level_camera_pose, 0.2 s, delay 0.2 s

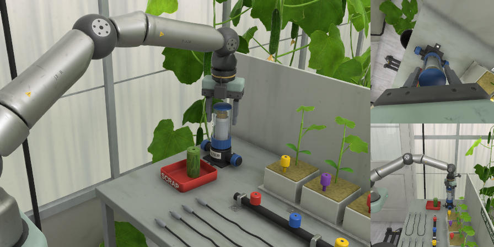R 106 520 1179, 0 100 0, 96 0 -27, 62. Base. Camera 653, 0 41 91, 100 0 0
R526630545500600500596500473062 B500500500

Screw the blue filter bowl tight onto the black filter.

R526630545500600501585500553062
